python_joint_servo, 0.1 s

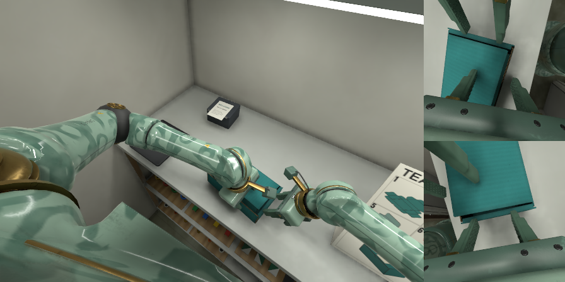R joints 47 29 -77 103 72 -70 12, 387 -13 923, 12 46 -88, 97 -26 0, 59. L joints 57 35 -90 117 67 -86 8, 359 73 940, 23 -21 -95, -94 21 -27, 62. Torso joints 455. Base. Camera 97 39 1489, 56 32 -76, 50 -87 0
right.servo_j([0.820, 0.512, -1.339, 1.791, 1.261, -1.218, 0.218])
right.gripper.move(0.059)
left.servo_j([0.992, 0.611, -1.567, 2.050, 1.175, -1.506, 0.134])
left.gripper.move(0.062)
torso.move(0.455)
base.move(0.000, 0.000, 0.000)

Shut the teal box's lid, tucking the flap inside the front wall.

right.servo_j([0.817, 0.502, -1.348, 1.769, 1.260, -1.224, 0.216])
right.gripper.move(0.060)
left.servo_j([1.048, 0.567, -1.567, 1.934, 1.418, -1.528, 0.028])
